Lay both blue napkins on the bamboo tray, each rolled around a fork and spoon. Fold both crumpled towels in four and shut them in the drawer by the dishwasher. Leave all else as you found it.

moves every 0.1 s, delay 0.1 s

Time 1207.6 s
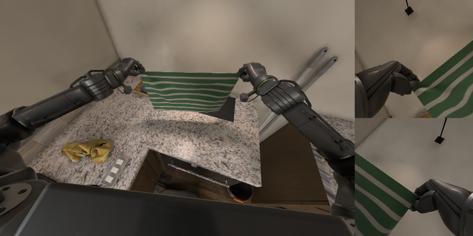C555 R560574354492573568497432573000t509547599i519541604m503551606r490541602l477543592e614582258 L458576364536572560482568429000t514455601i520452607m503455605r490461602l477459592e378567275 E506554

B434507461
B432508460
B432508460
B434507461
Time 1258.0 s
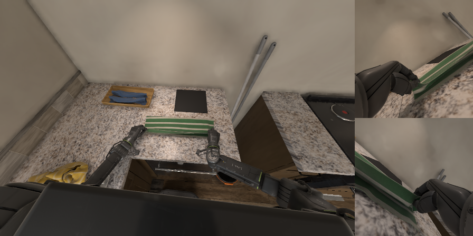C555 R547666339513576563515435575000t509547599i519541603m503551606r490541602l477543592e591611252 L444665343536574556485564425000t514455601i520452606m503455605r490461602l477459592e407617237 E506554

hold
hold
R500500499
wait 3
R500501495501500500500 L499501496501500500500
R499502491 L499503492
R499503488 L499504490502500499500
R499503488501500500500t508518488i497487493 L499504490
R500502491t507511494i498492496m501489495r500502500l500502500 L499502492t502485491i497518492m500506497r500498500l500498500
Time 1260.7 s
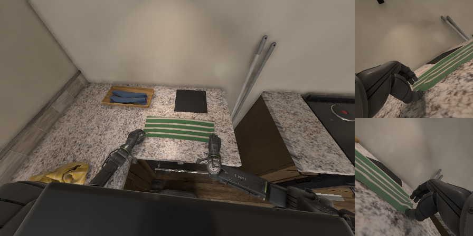C555 R546665326513576563515436575024t513521604i517558605m503558605r490558602l477560592e594611246 L443665333536574557485565425024t513479604i518443605m504442605r490442602l476440592e407616227 E506554

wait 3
L500500499
hold
hold
L500500498
hold
hold
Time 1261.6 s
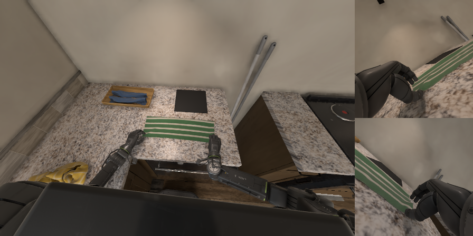C555 R546665326513577563515436575024t513521604i517558605m503558605r490558602l477560592e594611246 L443666333537574557485565425024t513479604i518443605m504442605r490442602l476440592e407616227 E506554

R502495499498498500500t500499500i500501500m500501500r500501500l500501500 L500494500498498502500t500501500i500499500m500499500r500499500l500499500
R503490500495495501500t500498500i500502500m500503500r500502500l500502500 L499489502496496503500t500502500i500497500m500497500r500498500l501497500
R505484501491491501500 L497480504493493505500r500498500
R506480502488488501500t500497500i500503500m500503500r500503500l500502500 L495475505492490507500t500502500r500498500
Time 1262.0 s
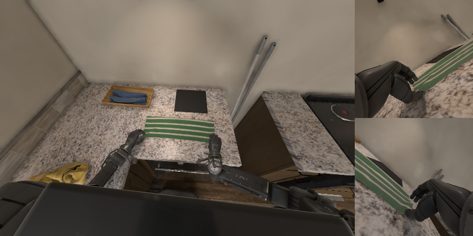C555 R547664326511578562514437577026t513520604i518559605m503559605r490559602l477561592e596610246 L443664333535575556486563424026t513480604i518442605m504441605r489441602l477439592e407615226 E506554

R507479503487486501500t500498500i500502500r500502500 L493472506491489507500t500502500i500499500m500499500r500498500l500499500
R507481504487485502500t500498500i500502500r500502500l500502500 L492473506491489507500t500502500i500499500m500499500l500499500
R507484505488485502500m500501500 L490474506491490506500i500499500m500499500e484492508
R506486506488484501500t500498500i500502500m500501500r500502500l500502500 L488476507491491506500i500499500m500499500r500499500l500499500
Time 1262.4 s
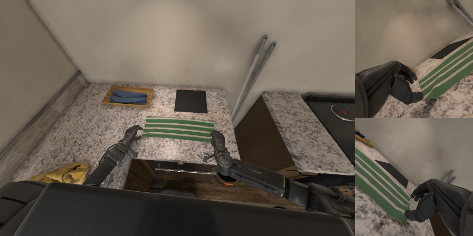C555 R548658327502586551502449586031t513518604i518561605m503561605r490562602l477563592e605601247 L441657335522583551491554416030t512482604i518439605m503439605r489439602l477437592e403613226 E506554

R506488507489484500500i500501500m500501500r500501500 L487477507492491505500t500501500i500499500m500499500
R506489509489483499500t500498500i500502500m500502500r500502500l500502500 L485477508492491505500t500501500i500499500m500499500r500499500l500499500
R506490511489483499500i500501500r500501500 L484478508493492505500
R506490513490482498500i500501500r500501500 L482478508493492505500t500501500i500499500m500499500r500499500l500499500
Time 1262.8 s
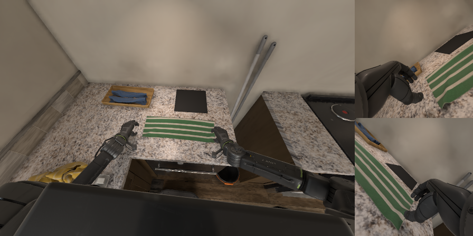C555 R550655329494592538486461591034t512516604i518563605m503563605r490563602l477565592e611592250 L436649337512589544497545411033t512483604i518438605m503438605r489438602l477436592e398610230 E506554

R506491514490482498500t500499500l500501500 L480480509493493504500
R505492515491482497500t500499500i500501500m500501500r500501500 L477481510493493504500l500499500
R505493516491482497500e502466532 L475482510493493504500
R504494518492481496500t500499500l500501500 L474483510494493503500
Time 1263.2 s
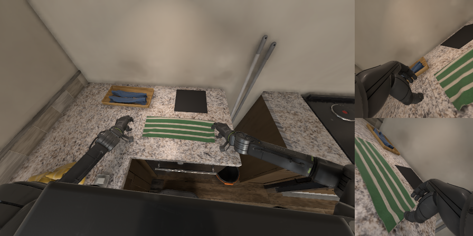C555 R552652334490596526466472590037t512515604i518564605m503564605r490564602l477566592e614583256 L429642340504593537503537407034t512484604i518437605m503437605r489437602l477435592e393607235 E506554

R504495518493482496500 L475485509495494503500
R505496517495484496500 L477487508496495502500
R504497513496487497500 L481490506497497502500
R503497509497491498500 L486492504498498501500
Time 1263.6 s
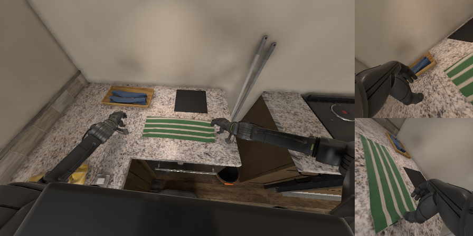C555 R553651339490598515447481583038t512514604i518565605m503565605r490565602l477567592e613571268 L421638343498595531508531405034t512484604i518437605m503437605r489437602l477435592e389603240 E506554

R502498505498495498500 L492495502
L496497500499499500500
L499499499
hold
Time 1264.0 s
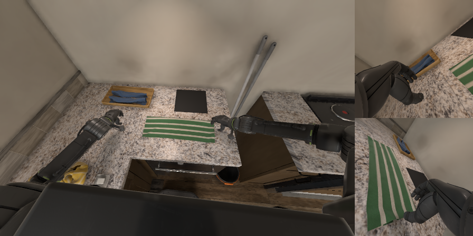C555 R554651342491599512440485579038t512514604i518565605m503565605r490565602l477567592e611565274 L417636345497596529510529405034t512484604i518437605m503437605r489437602l477435592e387601242 E506554

hold
R501499498 B500500501
R504499496 B501500503
R507499493500501500500 B502501507
R511500490500502500500 B504501511
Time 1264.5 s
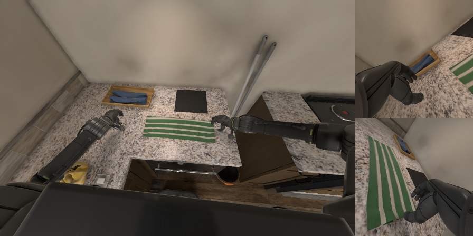C555 R554651342491599512440485579038t512514604i518565605m503565605r490565602l477567592e611564275 L417636345497596529510529405034t512484604i518437605m503437605r489437602l477435592e387601242 E506554

R514500487500503500500 B505501514
R517500484500504500500 B506501517
R521500481500505500500 B507502519
R522499478500506500500 B507502521
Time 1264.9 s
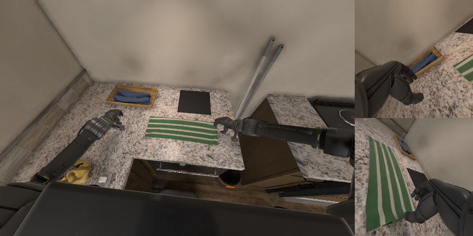C555 R558651338491599512442485580038t512514604i518565605m503565605r490565602l477567592e614565270 L417636345497596529510529405034t512484604i518437605m503437605r489437602l477435592e387601242 E506554

R523500477500506500500 B507502523
R523500476500506500500 B508502524
R524500475500506501500 B508502523
R523500476500505500500 B508502522
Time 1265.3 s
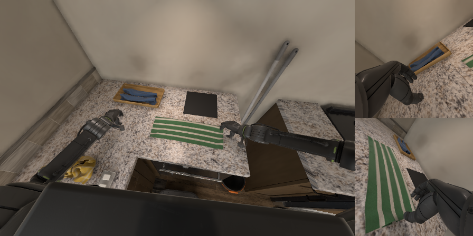C555 R566651331492599513448485584038t512514604i518565605m503565605r490565602l477567592e619566260 L417636345497596529510529405034t512484604i518437605m503437605r489437602l477435592e387601242 E506554

R522500476500505500500 B507502521
R519499477500505500500 B507501520
R516499480500505500500 B506501517
R513499483 B505501514
